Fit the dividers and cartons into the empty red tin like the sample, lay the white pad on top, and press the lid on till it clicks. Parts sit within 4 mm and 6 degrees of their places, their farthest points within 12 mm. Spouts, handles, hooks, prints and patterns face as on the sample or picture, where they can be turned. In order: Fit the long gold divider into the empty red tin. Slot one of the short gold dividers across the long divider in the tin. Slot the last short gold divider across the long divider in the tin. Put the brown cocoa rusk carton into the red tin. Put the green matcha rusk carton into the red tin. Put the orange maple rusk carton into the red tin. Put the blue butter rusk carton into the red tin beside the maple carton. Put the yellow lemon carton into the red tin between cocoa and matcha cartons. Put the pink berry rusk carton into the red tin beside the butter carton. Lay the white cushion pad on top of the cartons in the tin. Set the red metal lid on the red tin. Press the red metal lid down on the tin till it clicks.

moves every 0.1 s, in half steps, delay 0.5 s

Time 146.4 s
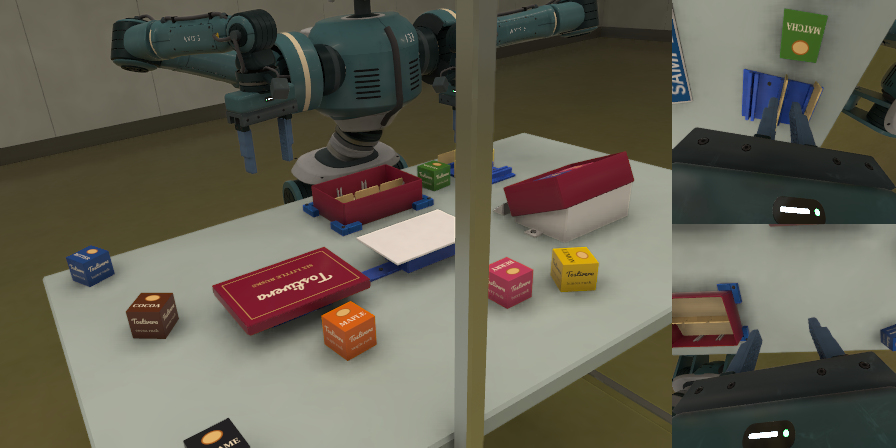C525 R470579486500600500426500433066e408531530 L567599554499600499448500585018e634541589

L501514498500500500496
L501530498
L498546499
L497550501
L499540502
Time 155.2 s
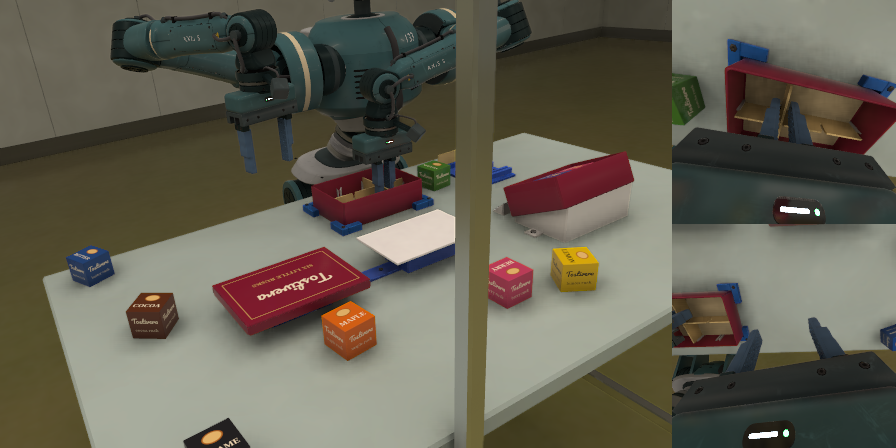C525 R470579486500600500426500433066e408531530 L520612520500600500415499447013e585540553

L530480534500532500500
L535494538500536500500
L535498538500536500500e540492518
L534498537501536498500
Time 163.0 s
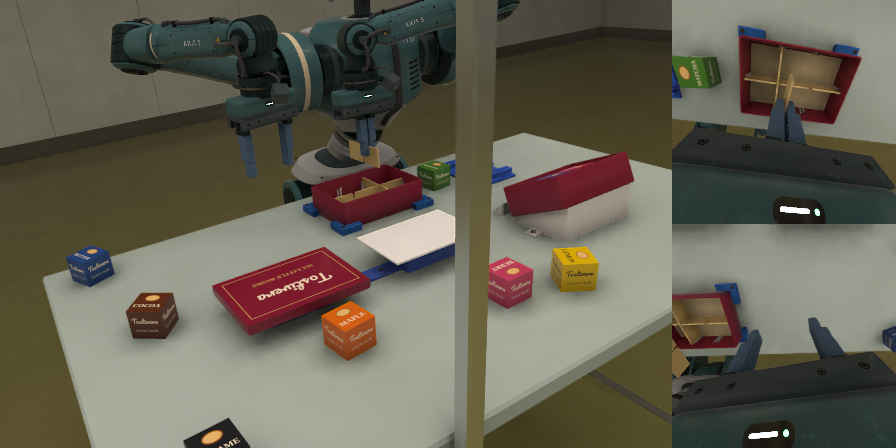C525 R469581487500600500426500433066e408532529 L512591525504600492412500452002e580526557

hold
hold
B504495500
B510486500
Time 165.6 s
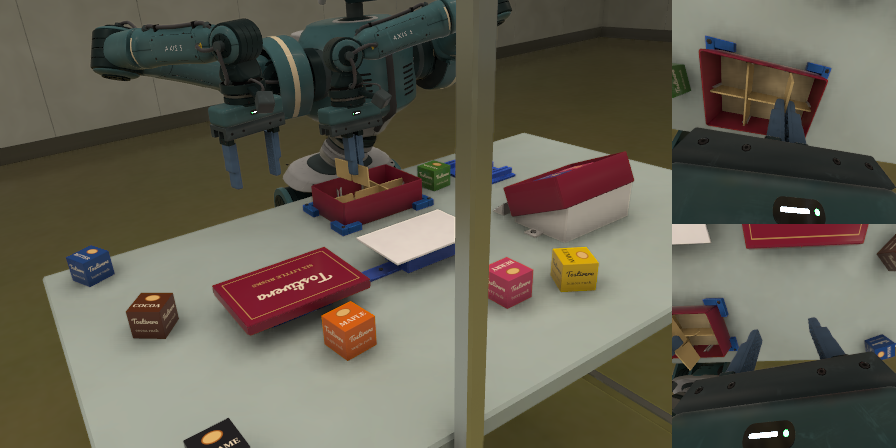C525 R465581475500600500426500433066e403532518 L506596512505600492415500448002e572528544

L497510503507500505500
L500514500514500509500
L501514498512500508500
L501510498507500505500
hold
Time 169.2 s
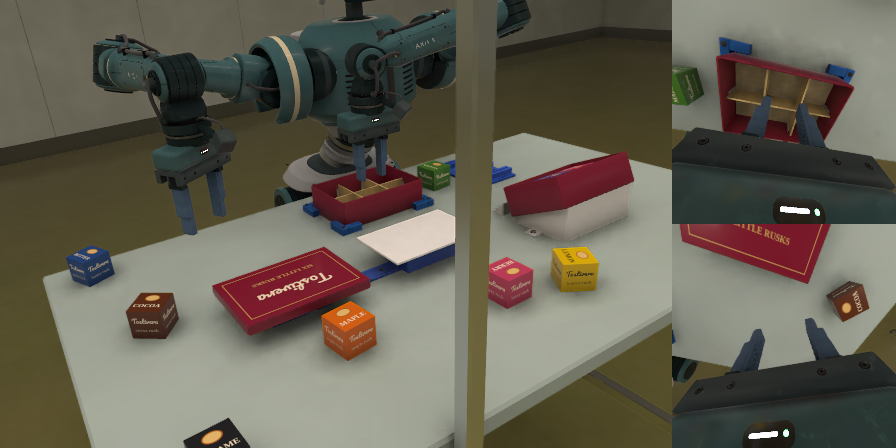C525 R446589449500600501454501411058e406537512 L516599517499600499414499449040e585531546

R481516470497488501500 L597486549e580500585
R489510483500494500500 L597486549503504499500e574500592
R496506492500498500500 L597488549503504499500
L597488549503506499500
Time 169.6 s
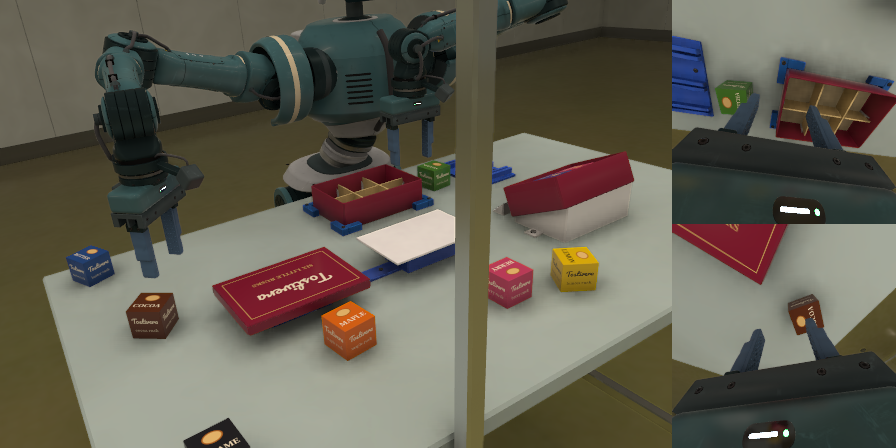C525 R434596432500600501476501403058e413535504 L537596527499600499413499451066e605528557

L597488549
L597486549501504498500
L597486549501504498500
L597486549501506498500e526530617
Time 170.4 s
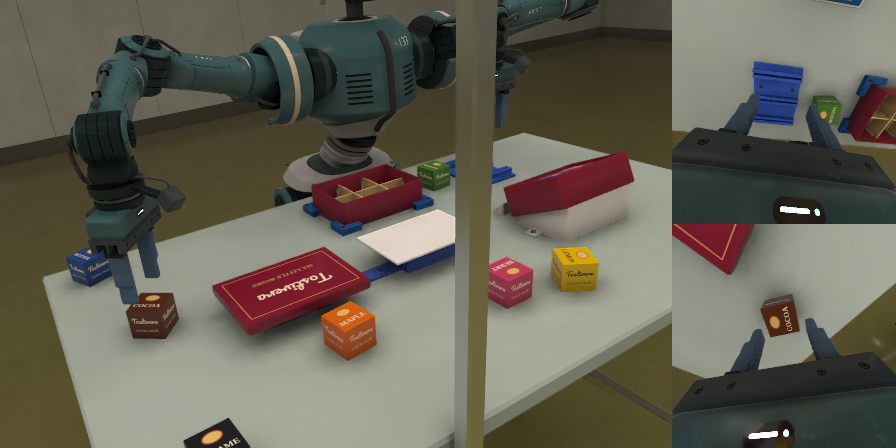C525 R429600425500600500486500401058e419536499 L578590548499600500410499457066e635533598

L598486547503504499500
L596486547501504498500
L591488543501504498500
L582490539501504498500
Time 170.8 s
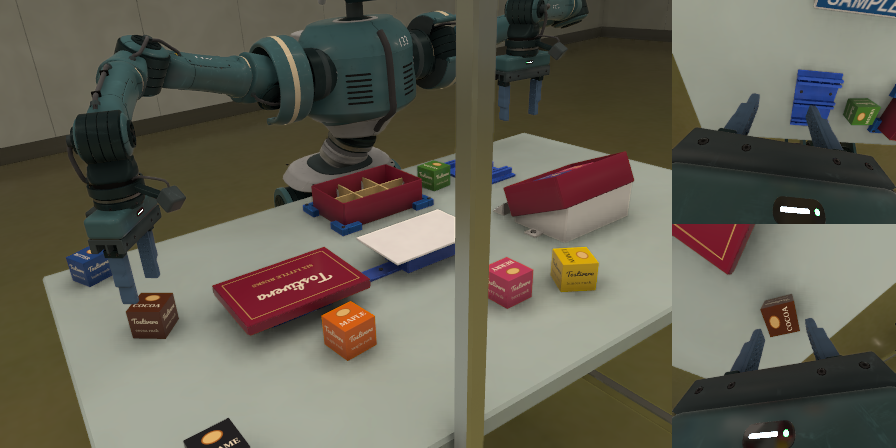C525 R429600425500600500485500401058e419536499 L596587558499600499408499460066e639541622

L565490531501504498500
L551492524
L535494515
L522498510
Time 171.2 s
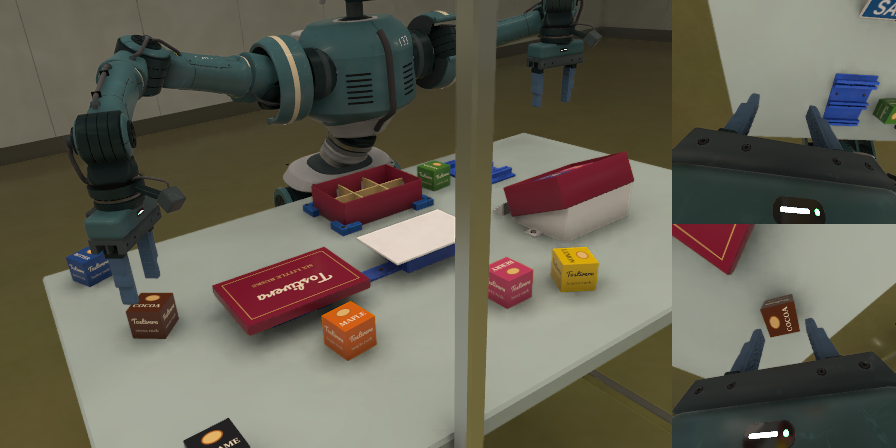C525 R429600425500600500485500401058e419536499 L619584569499600499407499463066e637549640

L511498504
hold
hold
hold
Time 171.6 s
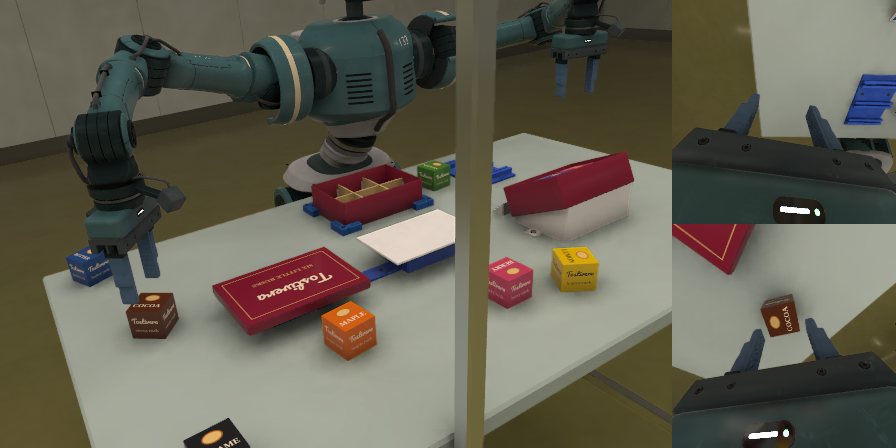C525 R429600425500600500485500401058e419536499 L633582577499600499406499466066e634554647

R503506503
R505514504500498500500
R504526506
R503530503
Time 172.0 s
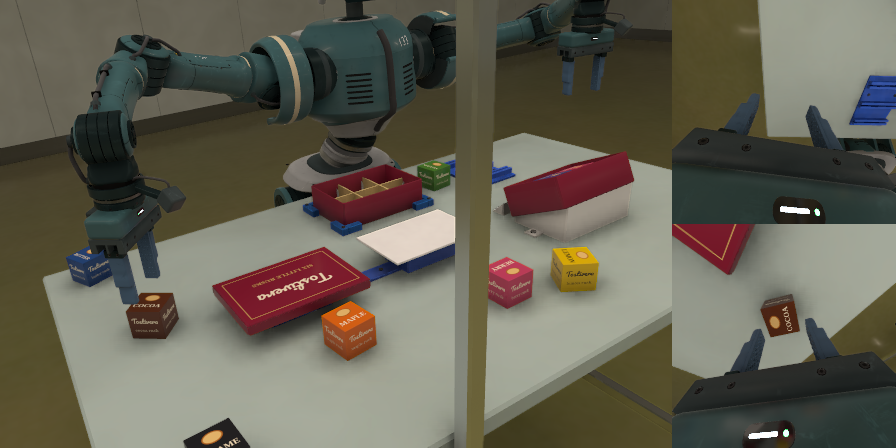C525 R429600425500600500485500401058e419536499 L636581578500600499406499466066e634554648

R501526503
R500514500
R500506500
R500502500
hold
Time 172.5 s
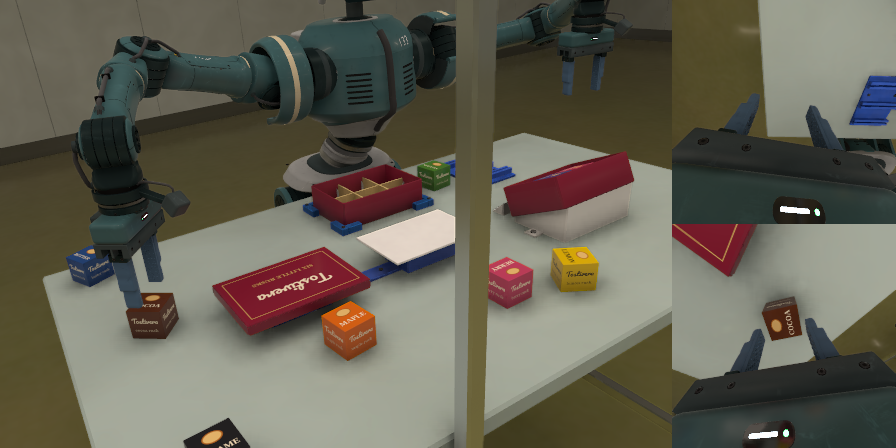C525 R430602425500600500486500401058e418537499 L636581578500600499406499466066e634554648

R500500500500500500497
R500500500500500500496
hold
R500500500500500500497
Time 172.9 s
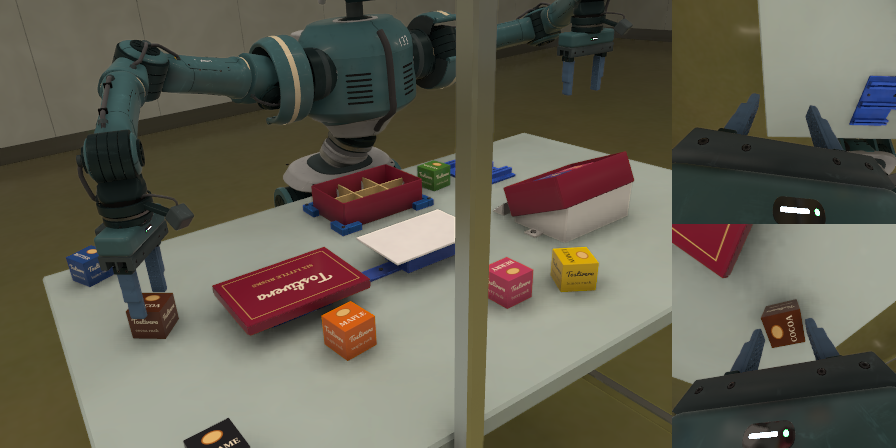C525 R430606426500600500486500401058e418538499 L636581578500600499406499466066e634554648

hold
R500500500500500500497
hold
hold
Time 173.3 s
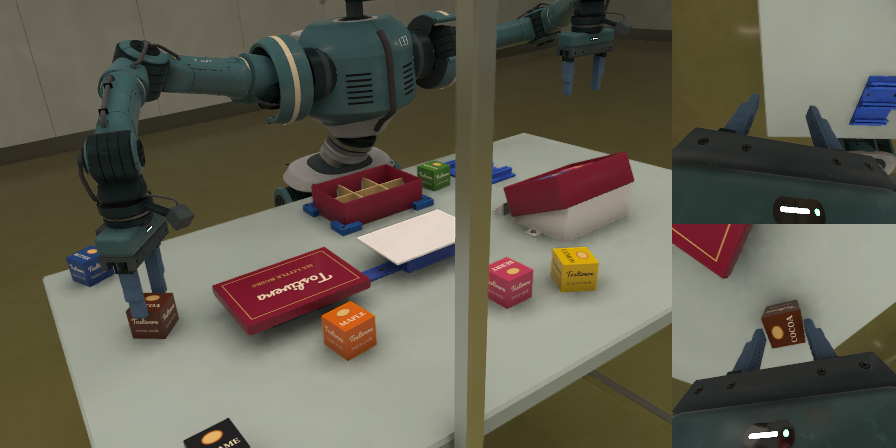C525 R430606426500600500486500401054e418538499 L636581578500600499406499466066e634554648

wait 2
R500486500500500500496
R502470501500502500509
R511450510500510500500
R520436522500518500500
R531442532500528500500
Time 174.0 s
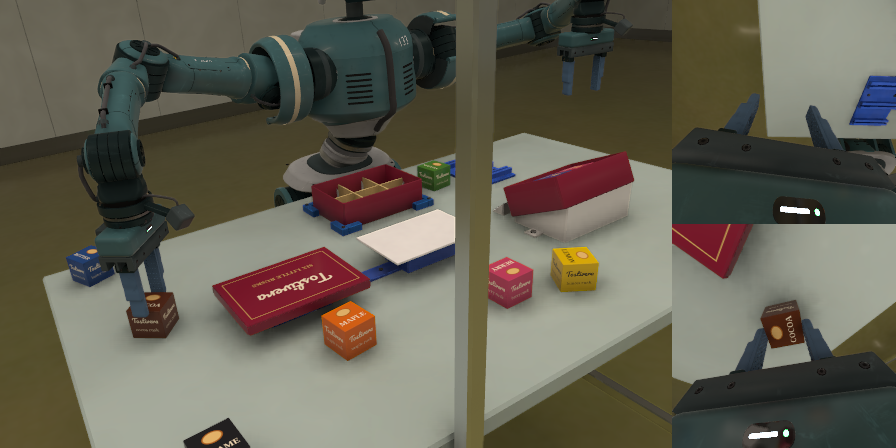C525 R430607426500600500486500401049e418538499 L636581578500600499406499466066e634554648

R539458541500536500500
R542474544500538500509
R542484544500540500500
R542492544501540498509e487490519
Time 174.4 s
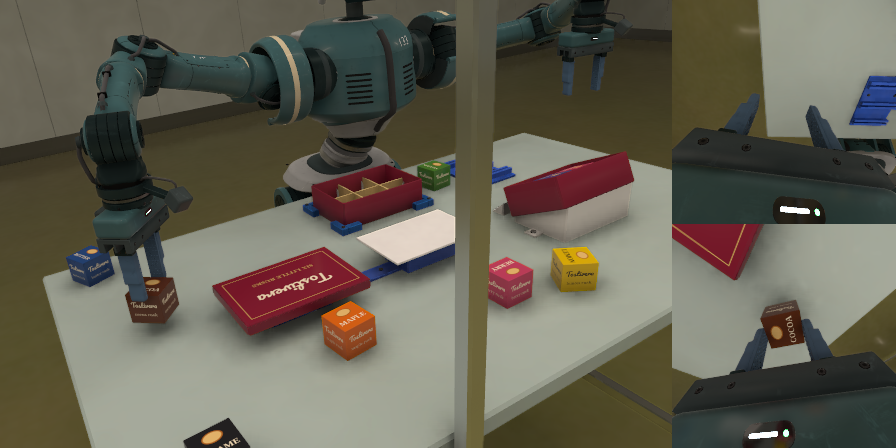C525 R432599427500600500482500402049e417536500 L636581578500600499406499466066e634554648

R542494544501538498500e488494517
R542496544500538500500
R542500544500540500500 L500500500
R542500544501540498500
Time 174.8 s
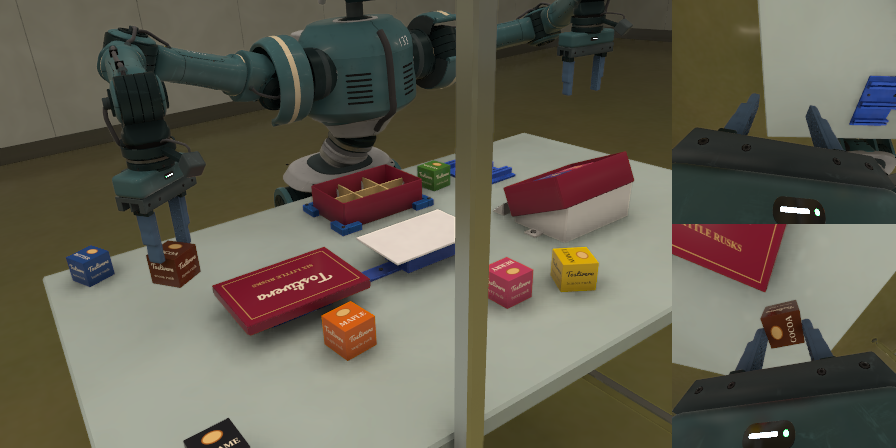C525 R439590436500600499457499410049e412533506 L636581578500600499406499466066e634554648

R540498544501538498500
R540500544502538501500
R542500544500540500500
R542498544501540498500
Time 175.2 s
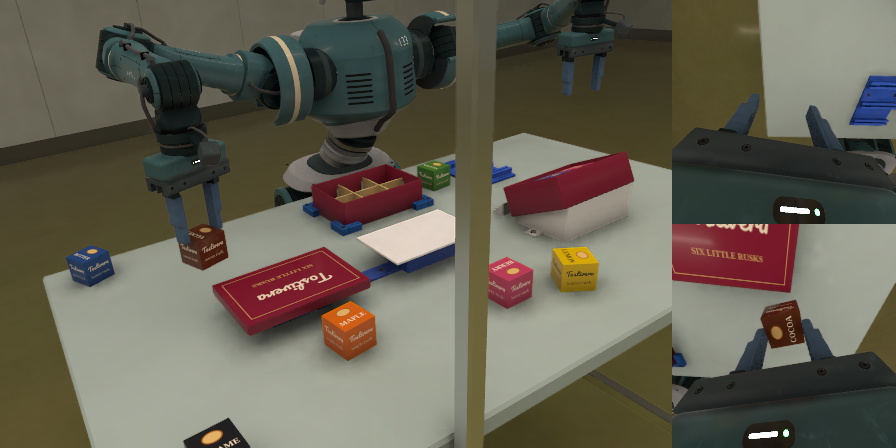C525 R447589444500600499436499423049e409532510 L636581578500600499406499466066e634554648

R542498544501538498500
R542498544500538500500
R542498544500540500500e510472508
R542498544501540498500e513470507
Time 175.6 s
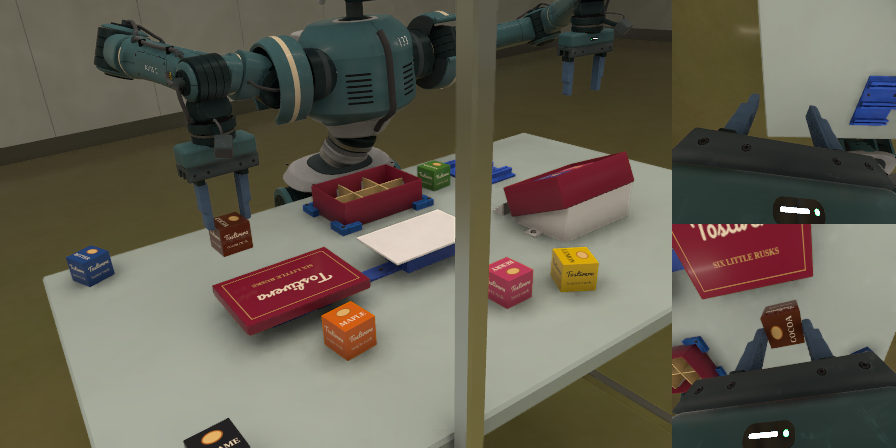C525 R456589454500600500417500444049e408531512 L636581578500600499406500466066e634554648

R540500544501538498500
R542500544500538500500
R542498544500540500500
R542498544501540498500
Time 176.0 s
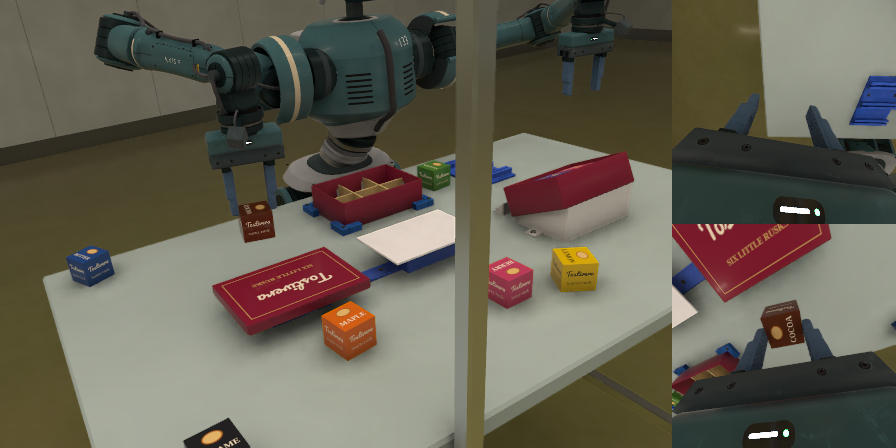C525 R466589465500600499403499474049e409527513 L636581578500600499406500466066e634554648

R540498544501538498500
R540500544500538500500
R542500544500538500500
R541498546501540498500
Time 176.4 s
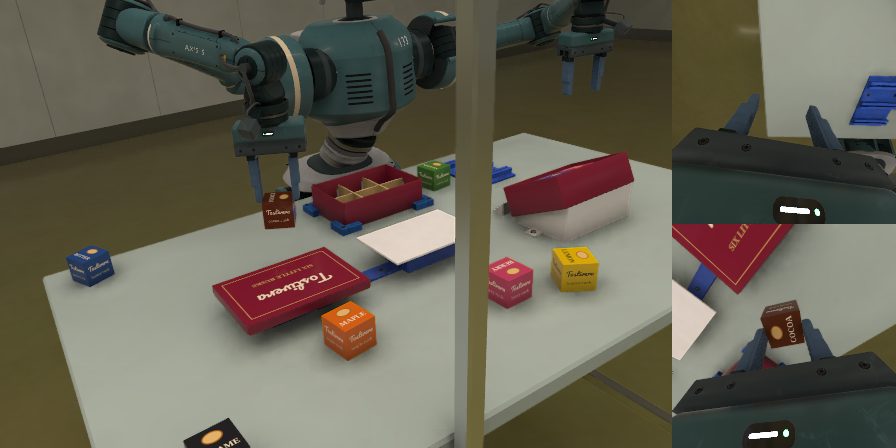C525 R474589474499600500400499503049e412521514 L636581578500600499406500466066e634554648

R542498544501540498500
R542500544501540498500e531476496
R542500544501538498500e522492486
R542500544501538498500e519502481
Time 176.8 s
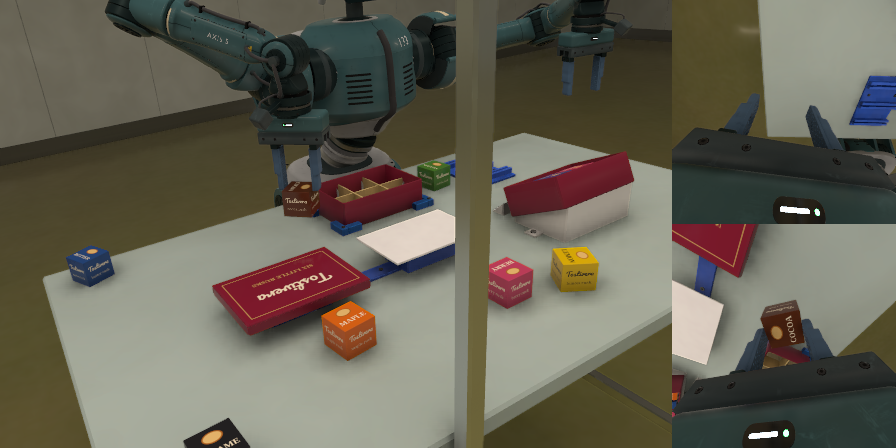C525 R483589484499600500405500531049e417514515 L636581578500600499406500466066e634554648

R540500544500538500500e523502478
R537500540500536500500e526498481
R534500537501534498500e526494486
R527502531501528498500e527490490
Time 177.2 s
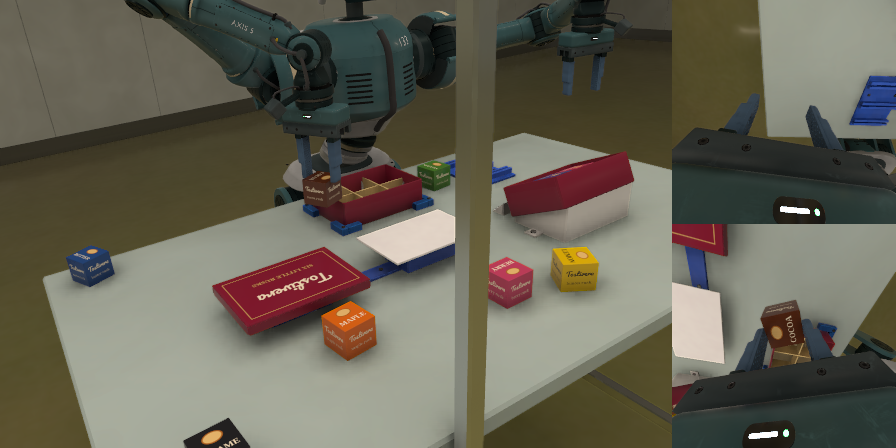C525 R492589494500600500418500557049e425506515 L636581578500600499406499466066e634554648

R522504523500520500500e522494491
R516504516500514500500e515502488
R509504510501508498500e506508489
Re500506494
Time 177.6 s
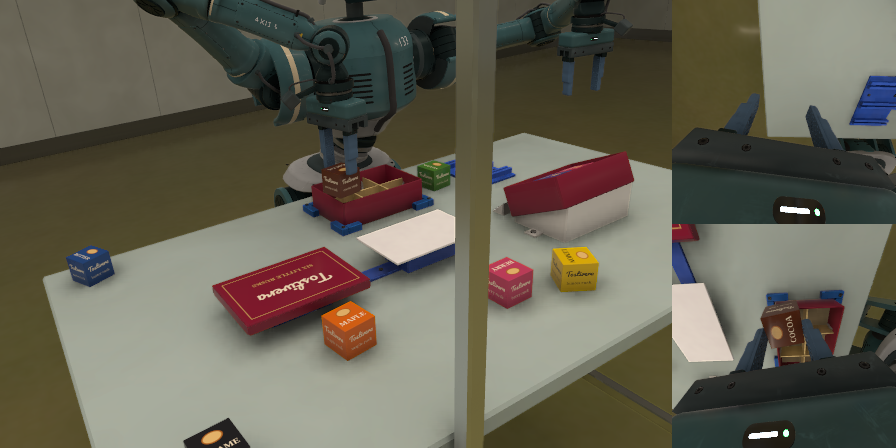C525 R499589502500600499434500575049e430506511 L636581578500600499406499466066e634554648

R500502500
hold
hold
R488502498
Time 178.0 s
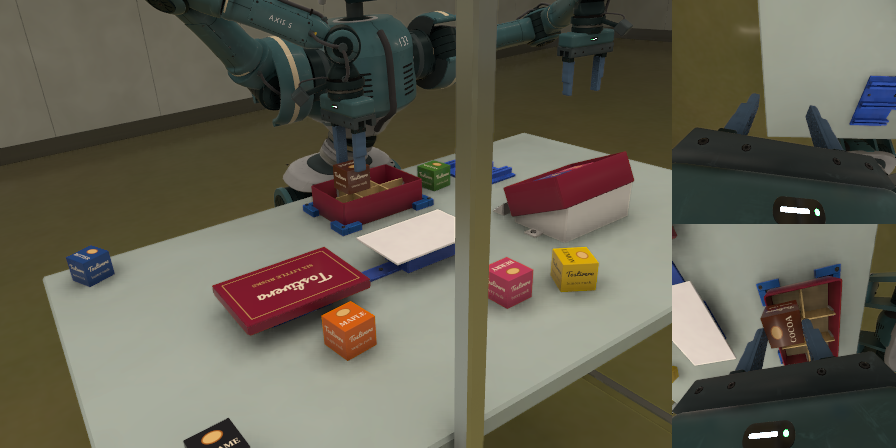C525 R504590507500600499447500585049e435505509 L636582578500600499406499466066e634554648

R478508496500502500500
R484516498
R493524502
R499526502
R500526500
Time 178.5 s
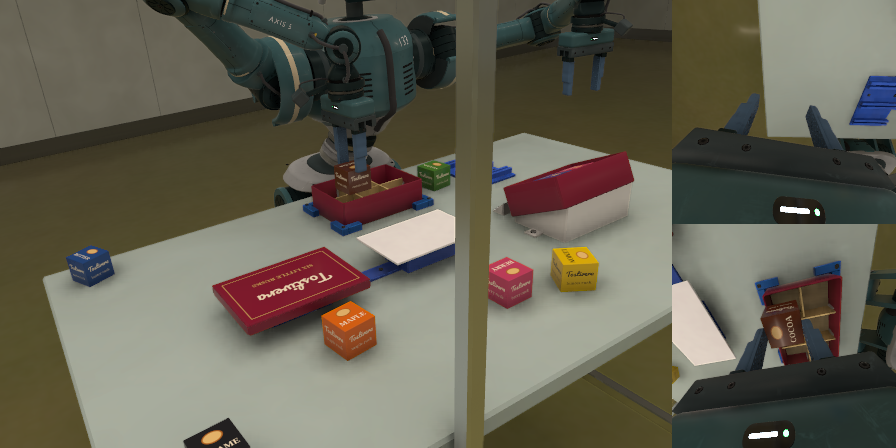C525 R504590508501600500448501585049e435505508 L636581578500600499406499466066e634554648

R501524503
R501524504
R501526503
R498534499500500500509
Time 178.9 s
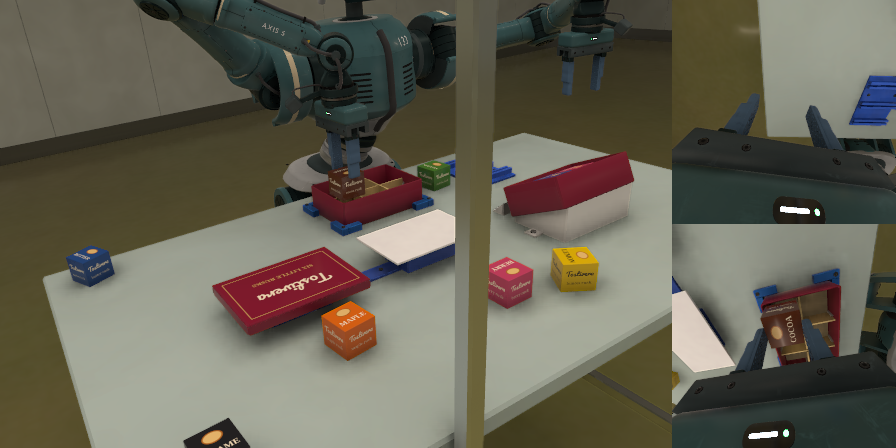C525 R501593507501600500449501586049e432507508 L636581578500600499406499466066e634554648

R495530496500500500509
R493520495499500502510
R491516495499500502508
R499504497500500500500
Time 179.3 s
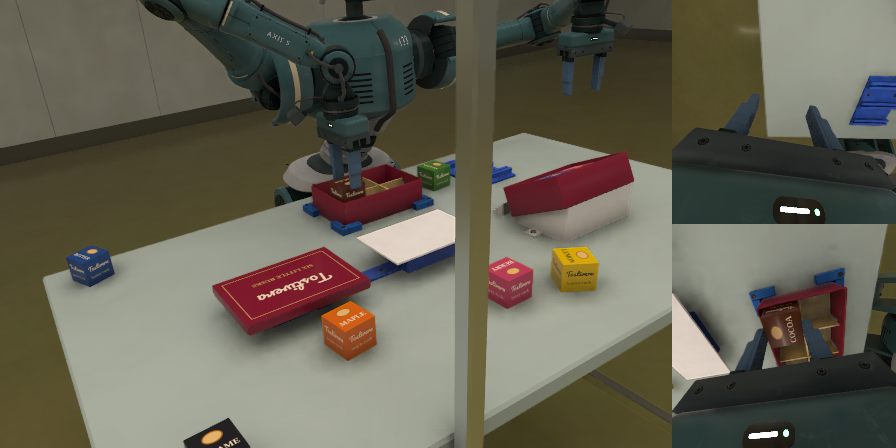C525 R501598508501600500449501586050e435507506 L636581578500600499406499466066e634554648

hold
hold
hold
hold
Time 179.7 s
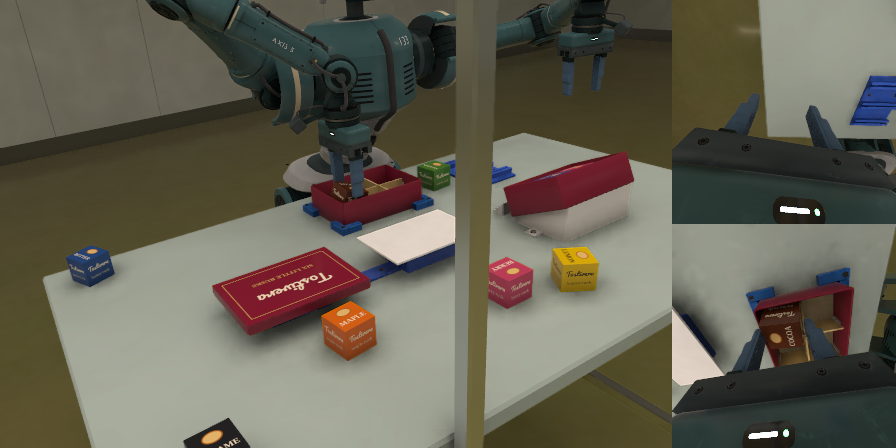C525 R501603507500600500448500586059e438508504 L636582578500600499406499466066e634554648

hold
R499500502500500500510
hold
R500500500
hold
R500498500499500502500e501502498
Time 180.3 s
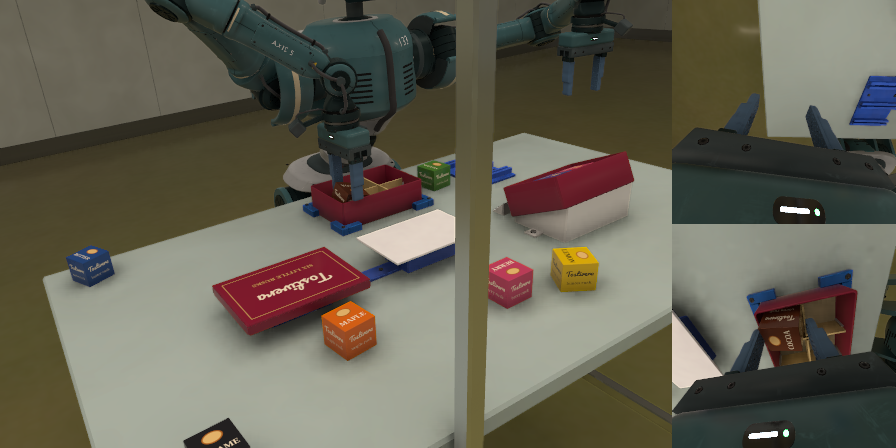C525 R501604507500600500448500586058e438508504 L636581578500600499406499466066e634554648

R502496501498500506500e508502494
R504496501494500511500e524498492
R506498502490500518500e547492487
R506498502489500519500e557488488
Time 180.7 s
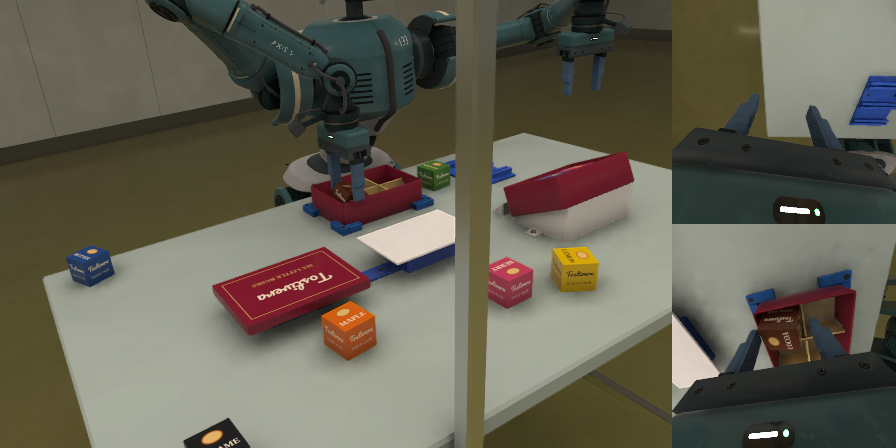C525 R501604507500600500448500586068e438508504 L636581578500600499406499466066e634554648

R506498502490500518500e556486492
R506500502491500514500e542492494
R504502501495500509500e527504490
hold
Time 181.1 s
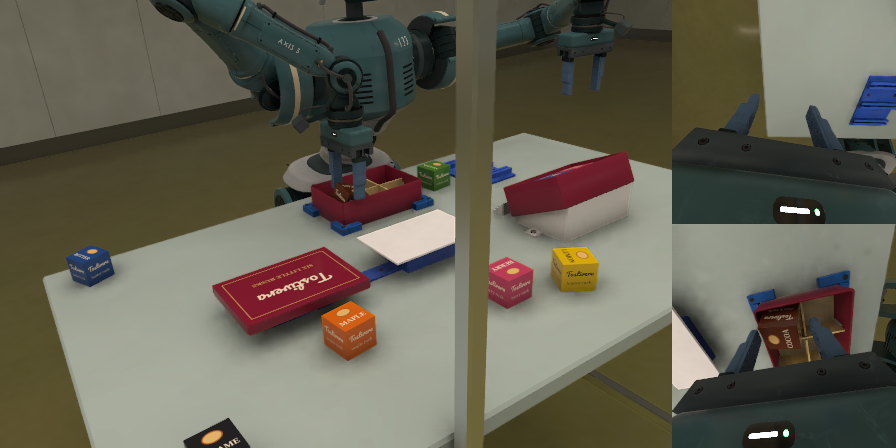C525 R501603508494600497448500586068e440508503 L636581578500600499406499466066e634554648

hold
R500502500498500499500
hold
hold
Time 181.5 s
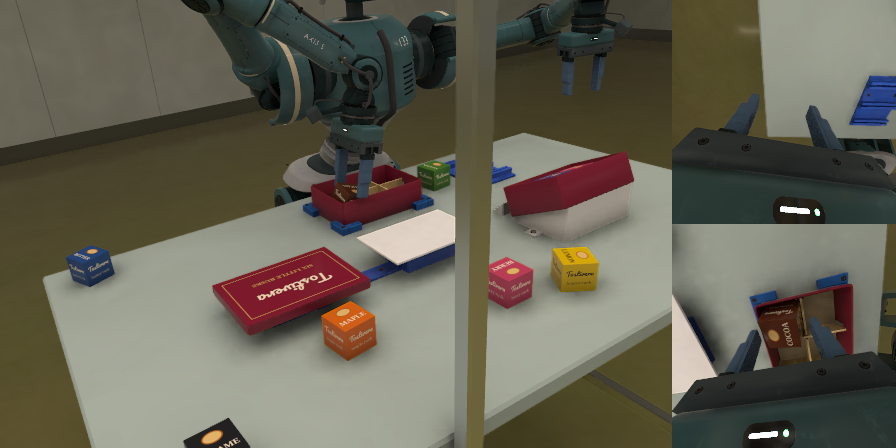C525 R502603508483598490448500586068e451506501 L636581578500600499406500466066e634554648

hold
R501500498502500501497e494510492
Re494516487
R501500498500500500497
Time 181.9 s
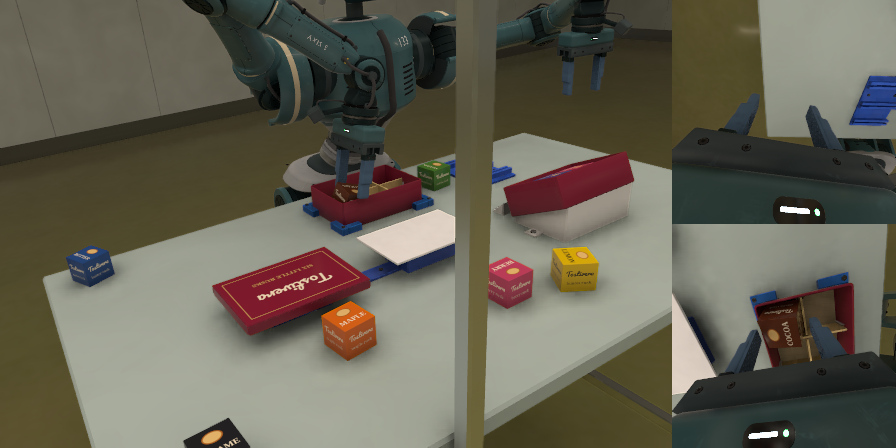C525 R503603508482598488448501586068e453506500 L636581578500600499406499466066e634554648

hold
R500500500500500500497
hold
R500500500500500500497
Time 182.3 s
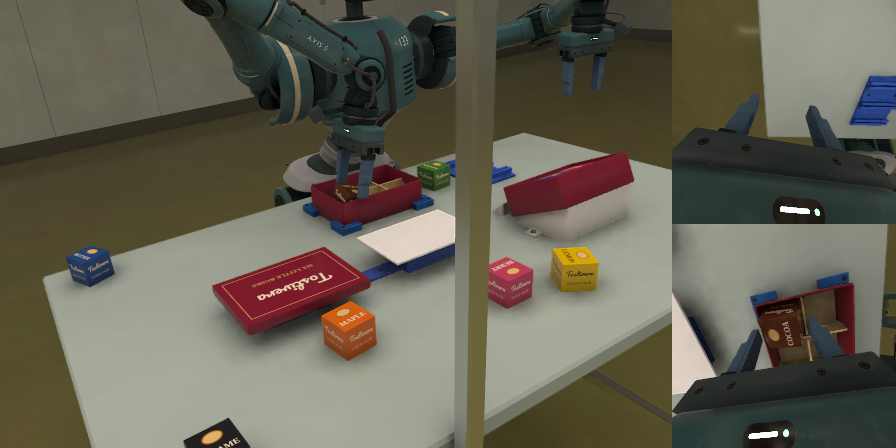C525 R503603508482598489448500586065e453507500 L636581578500600499406499466066e634554648

hold
R500500500500500500497
hold
R499500502500500500497
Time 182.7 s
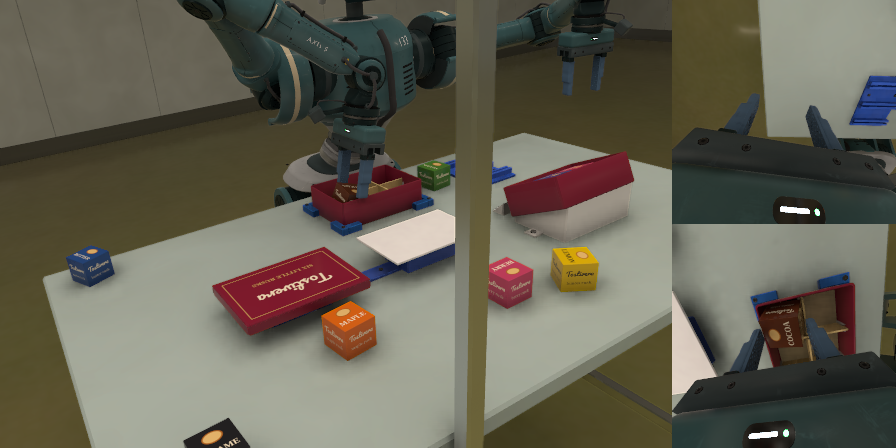C525 R503603508482598489448500586059e452508499 L636581578500600499406499466066e634554648

hold
hold
hold
hold
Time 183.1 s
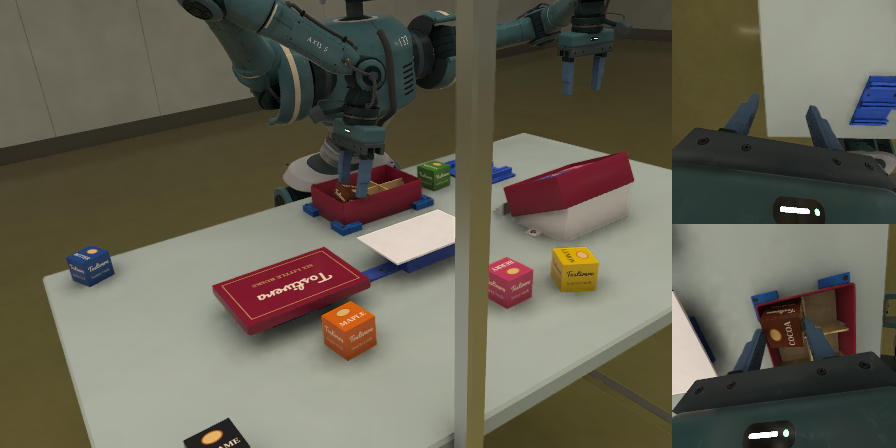C525 R503603508482598489448500586053e452508499 L636581578500600499406499466066e634554648

hold
R497494501503500499500e483512494
R496488501505500493500e463520496
R494484500509502486500e437526499
R493480502514502479500
R491478501517500476500
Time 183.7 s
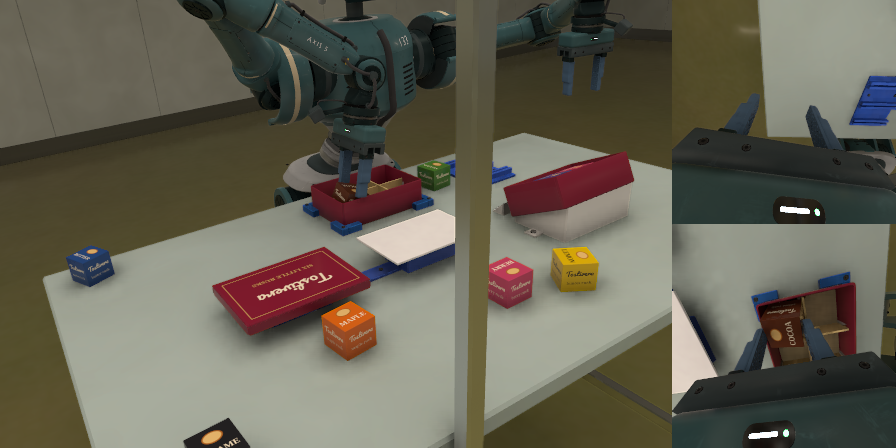C525 R503603508482598488448501586051e452508499 L636581578500600499406499466066e634554648

R491480501514500477497
R494484500511500481496
R497486501510500484509
R497490501508500490497
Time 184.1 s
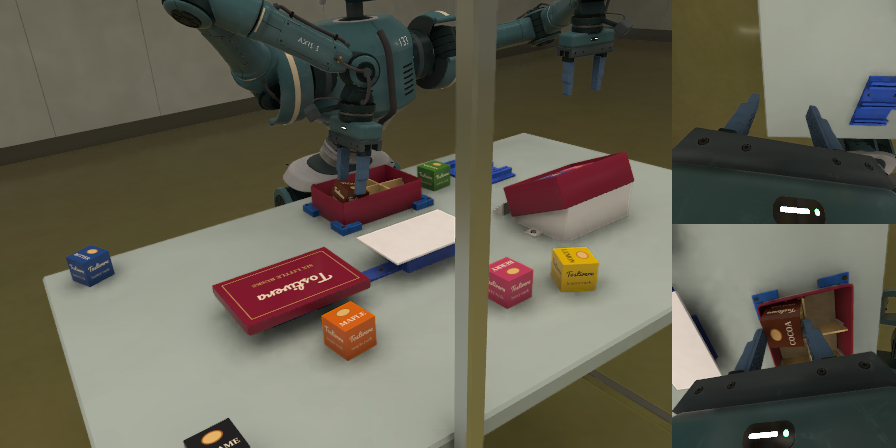C525 R503601507486598490448501585051e445511498 L636582578500600499406499466066e634554648

R498492499505500493509
hold
hold
hold
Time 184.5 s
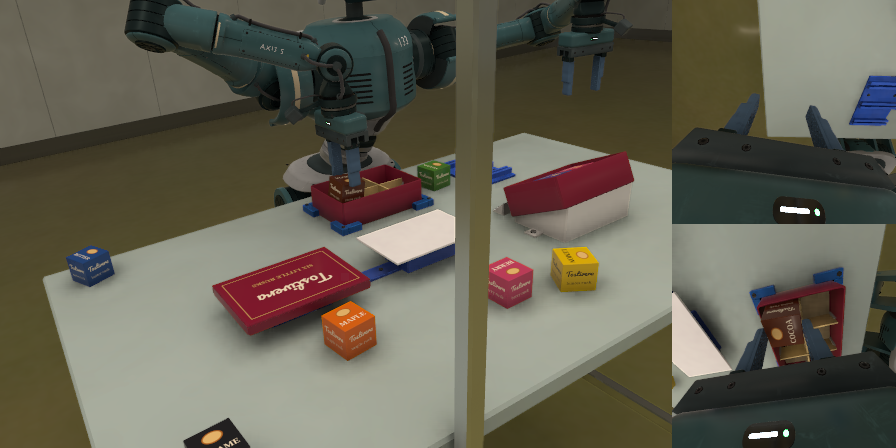C525 R501597508502600501449501586049e427520501 L636581578500600499406499466066e634554648

hold
hold
R501502498496500494500
R503504499491498488500
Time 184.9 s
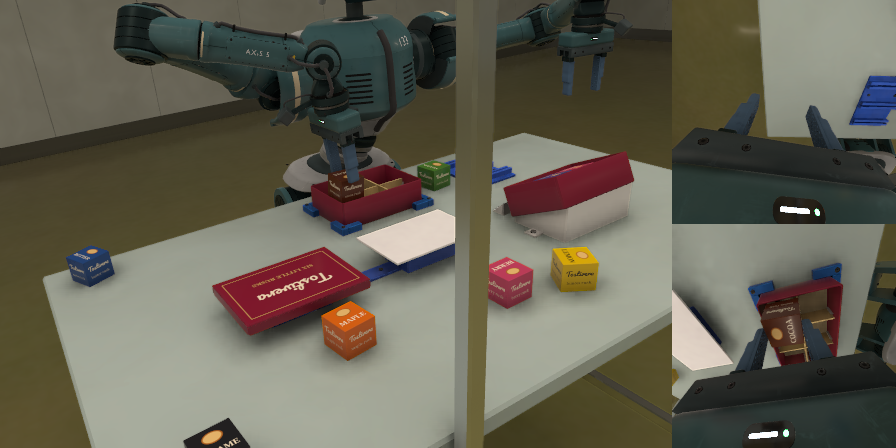C525 R501595508510599505449501586049e422524502 L636581578500600499406499466066e634554648

R503508499493498491500
R502510501
R501514503
R502516505
R501516504
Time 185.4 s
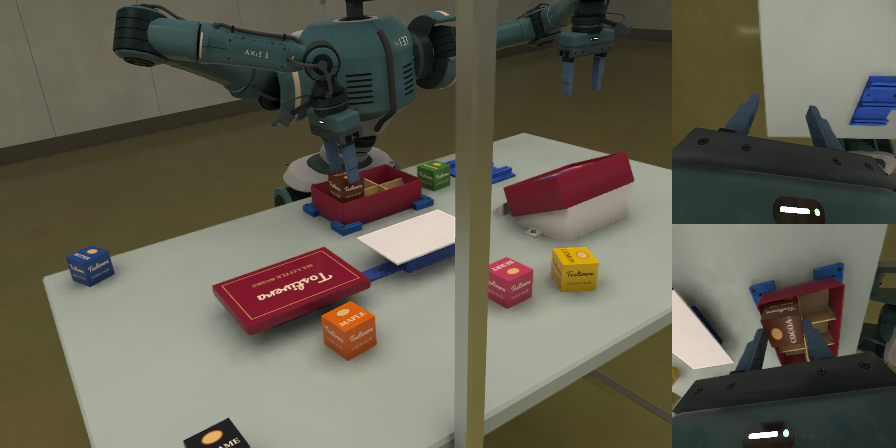C525 R501595507513599503448504586049e421525502 L636581578500600499406499466066e634554648

R500518500
R499520497
R498520495
R499514496
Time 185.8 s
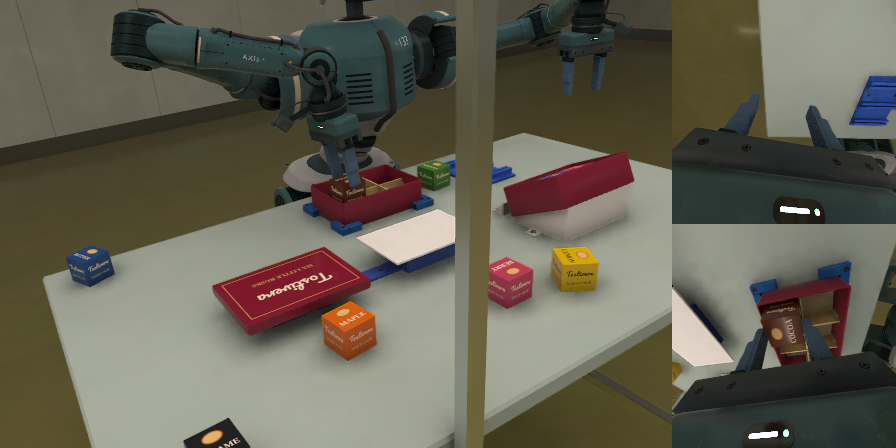C525 R501598508515599501448507585049e419526503 L636581578500600499406499466066e634554648

R501506498498500499510
R501500498498500499508
hold
hold
